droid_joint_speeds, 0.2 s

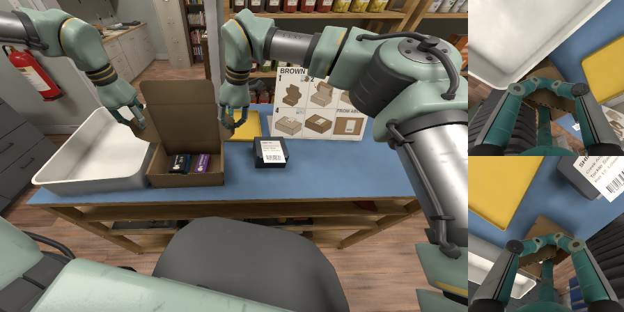R joints 109 -1 -94 70 -103 101 24, 524 109 181, 7 13 -99, -95 -28 -11, 0, tips 0 -6 146, 8 2 146, -6 7 146. L joints -25 131 17 101 -74 74 6, 463 399 182, 12 -9 -99, 98 14 11, 1, tips 0 8 145, 8 0 146, -5 -8 145. Torso joints 275. Base. Head 11 47. Camera 103 18 490, 67 13 -73, 19 -98 0

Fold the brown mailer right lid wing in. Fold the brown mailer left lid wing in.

[-0.08, -0.01, 0.17, 0.38, -0.26, -0.14, 2.00, 1.00, 0.000, 0.000, 0.000, -0.004, 0.007, 0.002, -0.002, -0.006, -0.002, 0.18, 0.06, -0.13, 0.45, 0.02, -0.52, 1.96, 1.00, 0.000, 0.000, 0.000, 0.000, 0.000, 0.000, -0.002, -0.001, 0.005, 0.000, 0.000, 0.000, 0.00, 0.00, 0.00]
